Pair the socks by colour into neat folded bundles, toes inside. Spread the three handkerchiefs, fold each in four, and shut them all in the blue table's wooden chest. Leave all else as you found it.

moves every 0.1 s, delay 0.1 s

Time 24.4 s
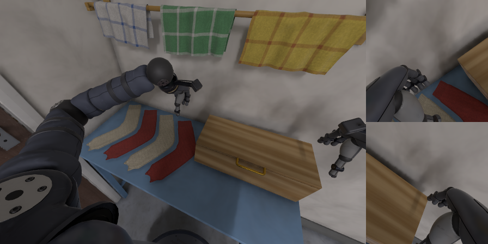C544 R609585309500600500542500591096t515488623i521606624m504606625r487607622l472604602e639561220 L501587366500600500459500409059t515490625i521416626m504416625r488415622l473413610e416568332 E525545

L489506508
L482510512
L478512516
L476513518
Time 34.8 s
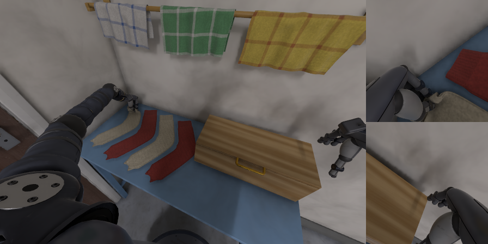C544 R609585309500600500542500591096t515488623i521606624m504606625r487607622l472604602e639561221 L425639425500600500460500409000t514464624i521450626m503452624r488453622l472451609e412578327 E525545

hold
Lm500510495
hold
hold
hold
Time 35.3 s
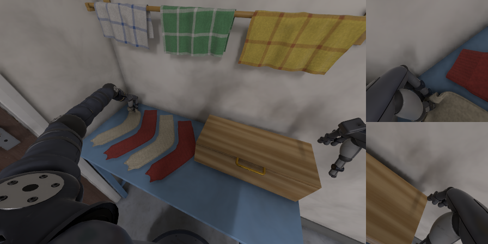C544 R609585309500600500542500591096t515488623i521606624m504606625r487607622l472604602e638561221 L425639426500600500460500409000t515464624i521450626m505452625r488453622l472451609e412578327 E525545

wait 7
L499498499
L499494498
L498486497500501500500
L498478494t505463481
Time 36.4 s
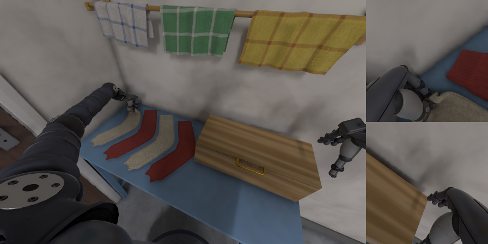C544 R609585309500600500542500591096t515488623i521606624m504606625r487607622l472604602e639561220 L425637424500600499459499409000t515464624i521450626m505452625r488453622l472451609e410576325 E525545

L497475493
L497477492
L496478491
L495479490
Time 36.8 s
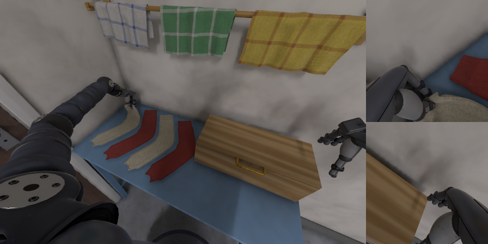C544 R609585309500600500542500591096t515488623i521606624m504606625r487607622l472604602e639561220 L424627421500600500459500409000t515464624i521450626m505452625r488453622l472451609e402572321 E525545

L495479488
L495478487
L495479486
L494481485
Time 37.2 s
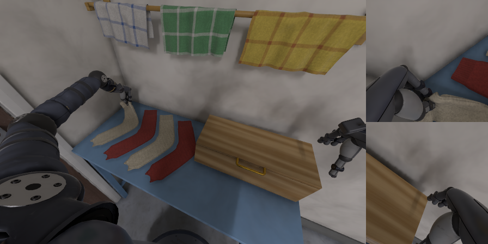C544 R609585309500600500542500591096t515488623i521606624m504606625r487607622l472604602e639561220 L421617416500600500459500409000t515464624i521450626m505452625r488453622l472451609e395567316 E525545

L493481483
L493481482
L493482481
L492483480
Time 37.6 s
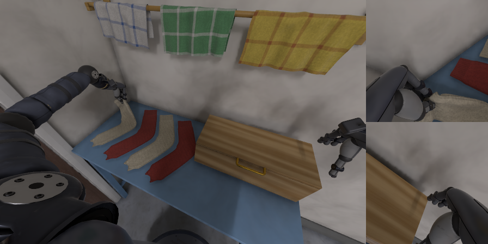C544 R609585309500600500542500591096t515488623i521606624m504606625r487607622l472604602e639561220 L419609408500600500459500409000t515464624i521450626m505452625r488453622l472451609e388560309 E525545

L493487483
L495491488
L498495494
hold
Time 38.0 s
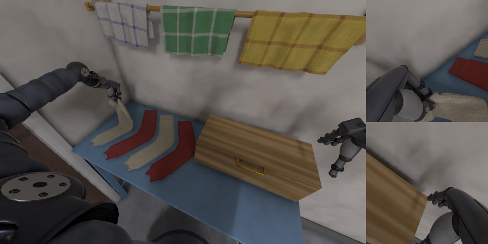C544 R609585309500600500542500591096t515488623i521606624m504606625r487607622l472604602e639561220 L416604402500600500459500409000t515464624i521450626m505452625r488453622l472451609e384554304 E525545

hold
hold
hold
L499495497
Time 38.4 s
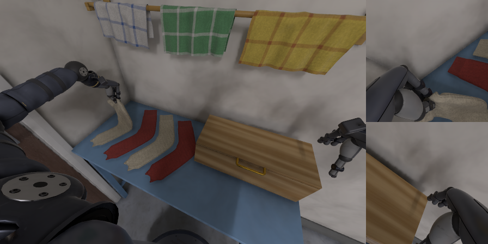C544 R609585309500600500542500591096t515488623i521606624m504606625r487607622l472604602e639561220 L416604402500600500459500409000t515464624i521450626m505452625r488453622l472451609e384554304 E525545

L498490494
L496485490
L495481488
L496479487
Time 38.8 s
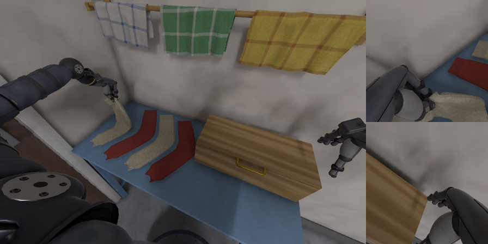C544 R609585309500600500542500591096t515488623i521606624m504606625r487607622l472604602e639561220 L415597398500600500459500409000t515464624i521450626m505452625r488453622l472451609e382549300 E525545

L496479487
L497479487
L497479486
L497480486
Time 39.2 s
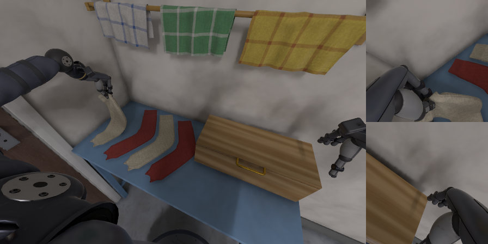C544 R609585309500600500542500591096t515488623i521606624m504606625r487607622l472604602e639561220 L413588392500600500459500409000t515464624i521450626m505452625r488453622l472451609e379542294 E525545

L498480486
L499480486e496490487
L498479487e496492486
L498480487500499500500e497490487
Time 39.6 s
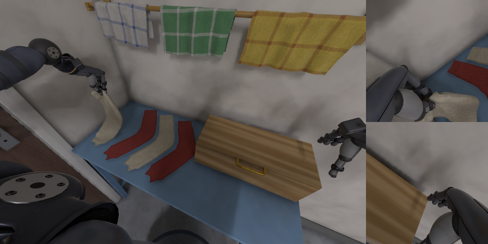C544 R609585309500600500542500591096t515488623i521606624m504606625r487607622l472604602e639561220 L412579386500600500459500409000t515464624i521450626m505452625r488453622l472451609e377537289 E525545

L499481486e497490486
L499480486
L499480486
L499479486
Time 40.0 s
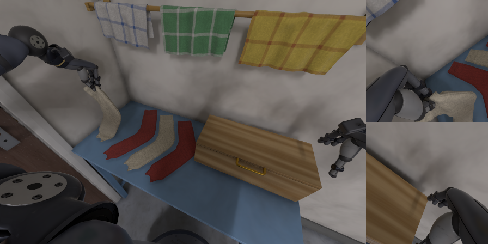C544 R609585309500600500542500591096t515488623i521606624m504606625r487607622l472604602e639561220 L412570379500600500460500408000t515464624i521450626m505452625r488453622l472451609e377533283 E525545

L499478486
L500477486
L502477485
L503478484
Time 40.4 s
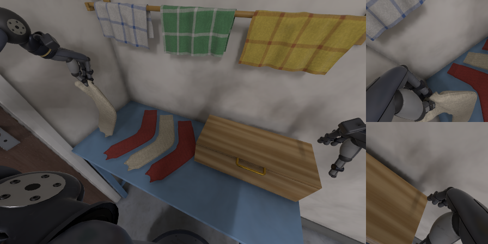C544 R609585309500600500542500591096t515488623i521606624m504606625r487607622l472604602e639561220 L412560373500600500460500409000t515464624i521450626m505452625r488453622l472451609e376530278 E525545

L503479484
L504482485
L505485485
L506490484
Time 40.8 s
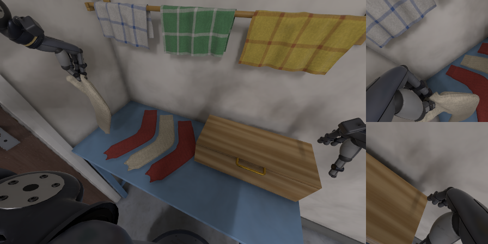C544 R609585309500600500542500591096t515488623i521606624m504606625r487607622l472604602e639561220 L414552366500600500460500408000t515464624i521450626m505452625r488453622l472451609e376527274 E525545

L507493484
L509496483
L512497482
L514497481
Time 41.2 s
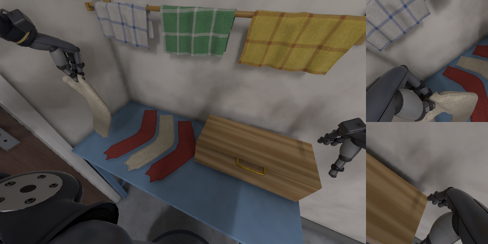C544 R609585309500600500542500591096t515488623i521606624m504606625r487607622l472604602e639561220 L418550358500600500460500408000t515464624i521450626m505452625r488453622l472451609e376525268 E525545

L516497481
L517497481
L518498480
L518499480
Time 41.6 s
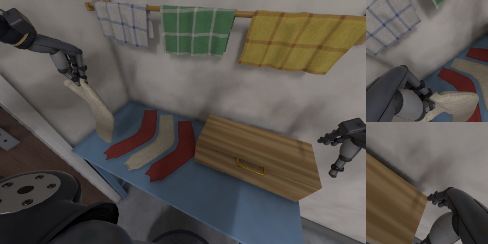C544 R609585309500600500542500591096t515488623i521606624m504606625r487607622l472604602e639561220 L426549350500600500460500408000t515464624i521450626m505452625r488453622l472451609e376524263 E525545

L518499481
L518499482
L518499482
L517500483
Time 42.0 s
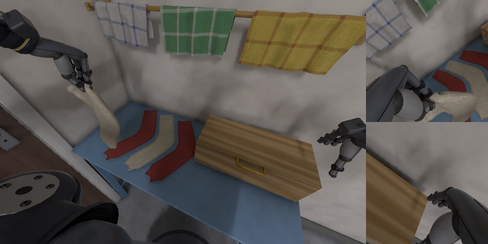C544 R609585309500600500542500591096t515488623i521606624m504606625r487607622l472604602e639561220 L434549342500600500460500409000t515464624i521450626m505452625r488453622l472451609e376522259 E525545

L517501483e502495492
L518502483e502495493
L518503484e502495495
L518503484
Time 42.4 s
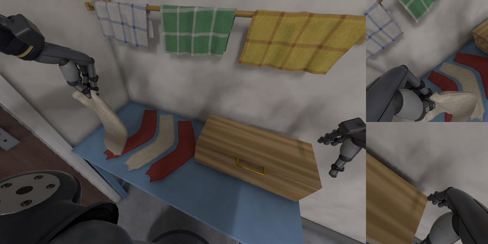C544 R609585309500600500542500591096t515488623i521606624m504606625r487607622l472604602e639561220 L442549334500600500460500408000t515464624i521450626m505452625r488453622l472451609e377520256 E525545

L517504485
L514504488
L510502491
L505501495
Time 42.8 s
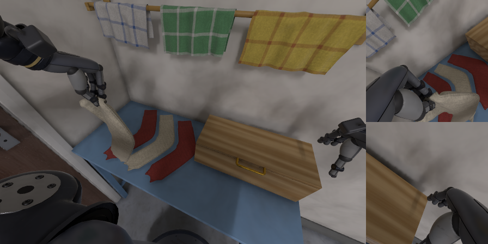C544 R609585309500600500542500591096t515488623i521606624m504606625r487607622l472604602e639561220 L448551329499600500460500409000t515464624i521450626m505452625r488453622l472451609e378519255 E525545

hold
hold
hold
hold
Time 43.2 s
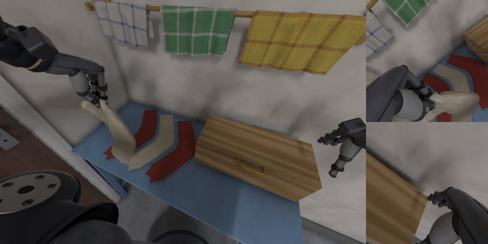C544 R609585309500600500542500591096t515488623i521606624m504606625r487607622l472604602e639561220 L448551328500600500460500409000t515464624i521450626m505452625r488453622l472451609e378519255 E525545

hold
hold
hold
hold
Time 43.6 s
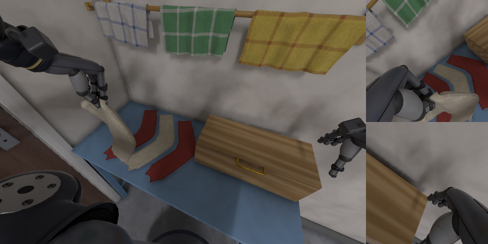C544 R609585309500600500542500591096t515488623i521606624m504606625r487607622l472604602e639561220 L448551328500600500460500409000t515464624i521450626m505452625r488453622l472451609e378519255 E525545

hold
hold
hold
hold
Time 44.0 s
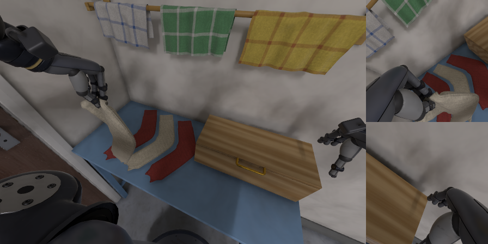C544 R609585309500600500542500591096t515488623i521606624m504606625r487607622l472604602e639561220 L448551328500600500460500409000t515464624i521450626m505452625r488453622l472451609e378519255 E525545

hold
hold
hold
hold
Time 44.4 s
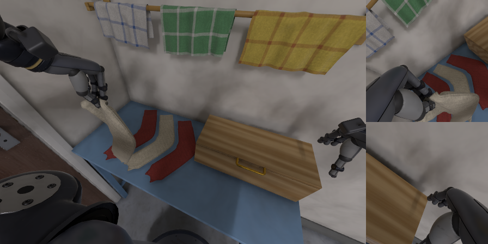C544 R609585309500600500542500591096t515488623i521606624m504606625r487607622l472604602e639561220 L448551328500600500460500409000t515464624i521450626m505452625r488453622l472451609e378519255 E525545

hold
hold
hold
hold
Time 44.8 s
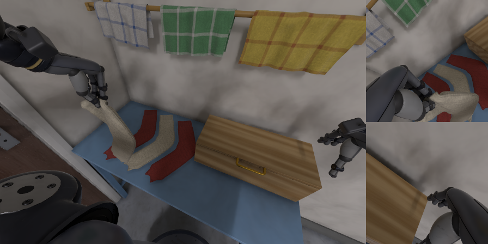C544 R609585309500600500542500591096t515488623i521606624m504606625r487607622l472604602e639561220 L448551328500600500460500409000t515464624i521450626m505452625r488453622l472451609e378519255 E525545

hold
hold
hold
hold
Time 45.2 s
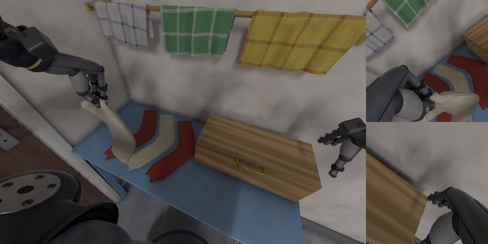C544 R609585309500600500542500591096t515488623i521606624m504606625r487607622l472604602e639561220 L448551328500600500460500409000t515464624i521450626m505452625r488453622l472451609e378519255 E525545

hold
hold
L502502496
L504505492
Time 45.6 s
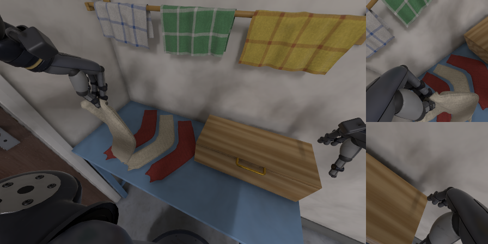C544 R609585309500600500542500591096t515488623i521606624m504606625r487607622l472604602e639561220 L449551328500600500460500409000t515464624i521450626m505452625r488453622l472451609e378519255 E525545

L505508490
L506511490500501499500
L505512493
L503512497
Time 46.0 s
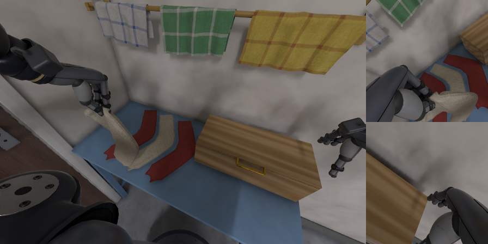C544 R609585309500600500542500591096t515488623i521606624m504606625r487607622l472604602e639561220 L451556324501600500459500409000t515464624i521450626m505452625r488453622l472451609e378520253 E525545

L501508500
hold
hold
hold
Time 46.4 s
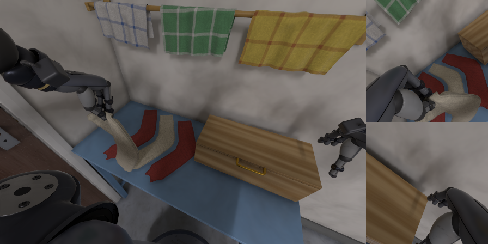C544 R609585309500600500542500591096t515488623i521606624m504606625r487607622l472604602e639561220 L451558324501600500459500409000t515464624i521450626m505452625r488453622l472451609e378520252 E525545

hold
hold
hold
hold
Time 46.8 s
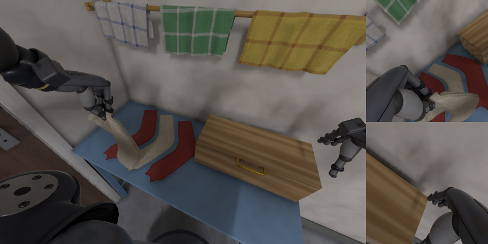C544 R609585309500600500542500591096t515488623i521606624m504606625r487607622l472604602e639561220 L451558324501600500459500409000t515464624i521450626m505452625r488453622l472451609e378520252 E525545

hold
hold
hold
hold
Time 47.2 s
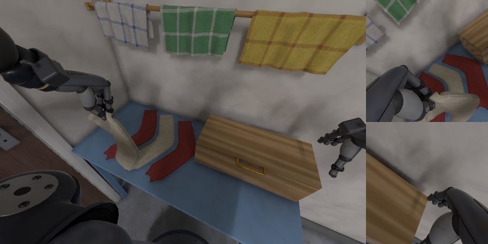C544 R609585309500600500542500591096t515488623i521606624m504606625r487607622l472604602e639561220 L451558324501600500459500409000t515464624i521450626m505452625r488453622l472451609e378520252 E525545

hold
hold
hold
hold
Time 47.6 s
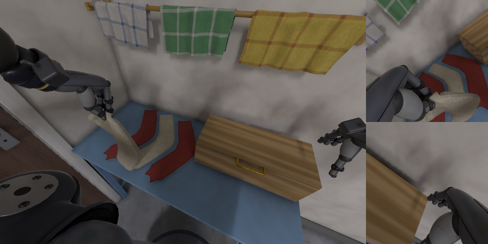C544 R609585309500600500542500591096t515488623i521606624m504606625r487607622l472604602e639561220 L451558324501600500459500409000t515464624i521450626m505452625r488453622l472451609e378520252 E525545

hold
hold
hold
hold
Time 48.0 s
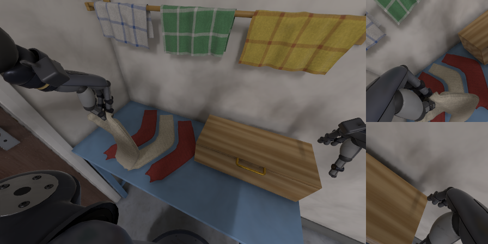C544 R609585309500600500542500591096t515488623i521606624m504606625r487607622l472604602e639561220 L451558324501600500459500409000t515464624i521450626m505452625r488453622l472451609e378520252 E525545

hold
hold
hold
hold
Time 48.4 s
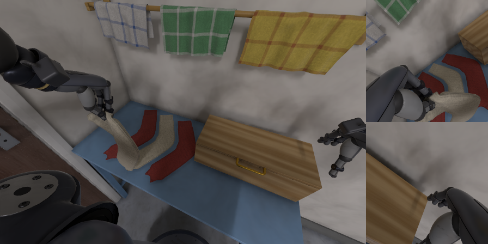C544 R609585309500600500542500591096t515488623i521606624m504606625r487607622l472604602e639561220 L451558324501600500459500409000t515463624i521450626m505452625r488453622l472451609e378520252 E525545

hold
hold
hold
hold
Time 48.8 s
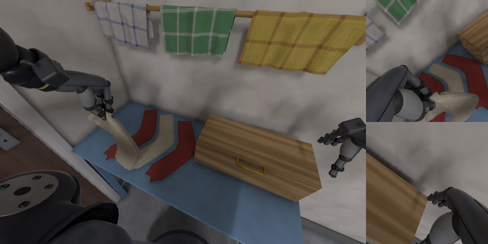C544 R609585309500600500542500591096t515488623i521606624m504606625r487607622l472604602e639561220 L451558324501600500459500409000t515463624i521450626m505452625r488453622l472451609e378520252 E525545

L501501501497500501500
L501503502494500503500
L502505504493499504500
L503507505493499504500
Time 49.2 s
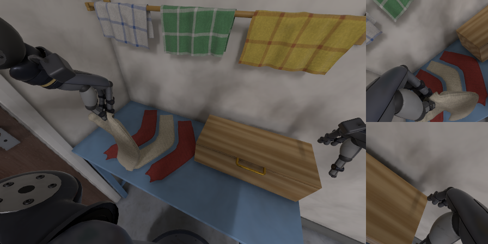C544 R609585309500600500542500591096t515488623i521606624m504606625r487607622l472604602e639561220 L452559324498600494459494409000t515464624i521450626m505452625r488453622l472451609e378518256 E525545

L503509507494500503500
L504511508495500502500
L504513509497500501500
L504514511498500501500
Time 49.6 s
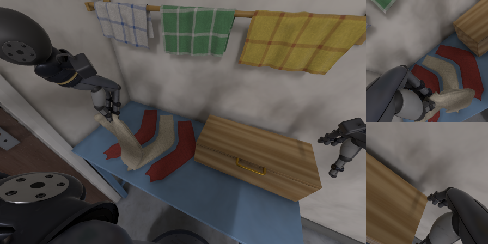C544 R609585309500600500542500591096t515488623i521606624m504606625r487607622l472604602e639561220 L453564328494599485460484410000t515464624i521450626m505452625r488453622l472451609e380514267 E525545

L505514512
L505514511
L504513511
L504513511
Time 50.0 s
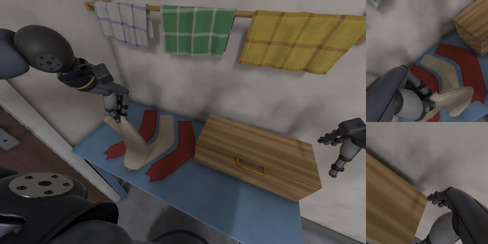C544 R609585309500600500542500591096t515488623i521606624m504606625r487607622l472604602e639561220 L455570333493598484460482410000t515464624i521450626m505452625r488453622l472451609e381515275 E525545

L504513511
L504512511501500500500
L504512511
L504512511501500499500
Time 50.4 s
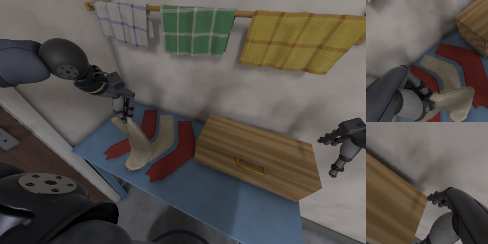C544 R609585309500600500542500591096t515488623i521606624m504606625r487607622l472604602e639561220 L457576338493599484460483410000t515464624i521450626m505452625r488453622l472451609e381516282 E525545

L504512511502500499500
L504512511
L504512511501500500500
L504512511501500499500
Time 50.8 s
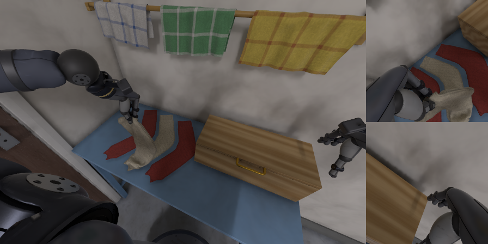C544 R609585309500600500542500591096t515488623i521606624m504606625r487607622l472604602e639561220 L459582343494599486460485410000t515464624i521450626m505452625r488453622l472451609e382520288 E525545

L504512511502500499500e502506511
L504513510
L504513510502500499500
L504512511503500499500
